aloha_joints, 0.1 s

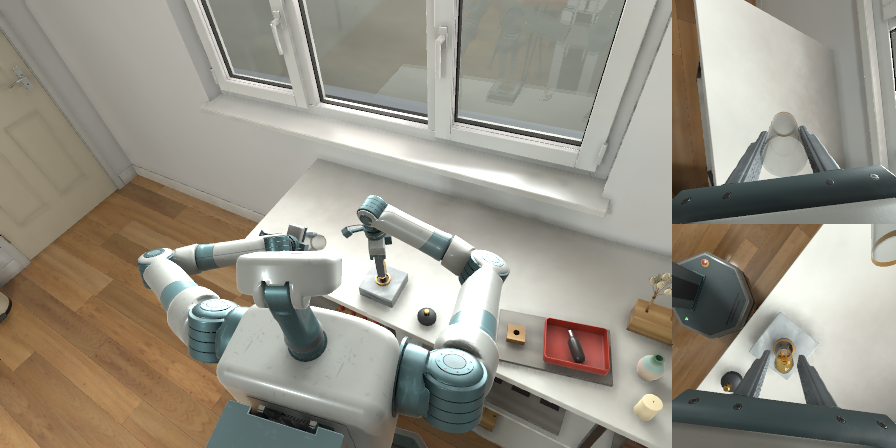R joints 63 8 -71 93 63 -104 149, 564 50 126, 0 0 -100, 95 30 0, 50. L joints 52 61 -75 128 24 -71 156, 604 313 134, 67 1 -74, 74 -14 66, 58. Torso joints 748. Camera -223 -262 1260, 60 33 -73, 31 -93 -17
[0.913, 1.070, -1.314, 2.232, 0.421, -1.240, 2.715, 0.45, 1.095, 0.134, -1.238, 1.617, 1.093, -1.824, 2.607, 0.39, 0.748]

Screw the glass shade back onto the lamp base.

[0.939, 1.066, -1.309, 2.241, 0.471, -1.260, 2.695, 0.39, 1.185, 0.194, -1.246, 1.719, 1.220, -1.826, 2.689, 0.39, 0.748]
